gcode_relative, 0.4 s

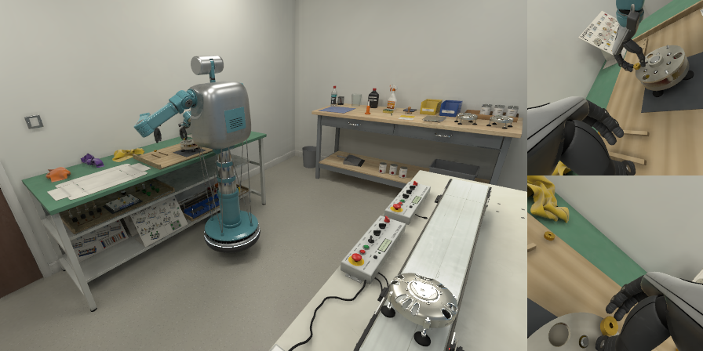R 495 7 105, 0 0 -100, 99 -13 0, 32, tips 14 23 124, 24 70 126, 6 70 125. L 431 275 166, 0 0 -100, -71 70 0, 34, tips 15 -22 124, 24 -71 125, 7 -71 125. Base. Camera -1534 1245 739, 62 -67 -41, -75 -66 -4

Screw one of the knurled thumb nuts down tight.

T1 G91 G1 X-1.2 Y0.3 Z-0.5 A0.0 B0.0 C43.5 S31.9
T2 G91 G1 X0.0 Y0.0 Z0.0 A0.0 B0.0 C0.0 S34.0
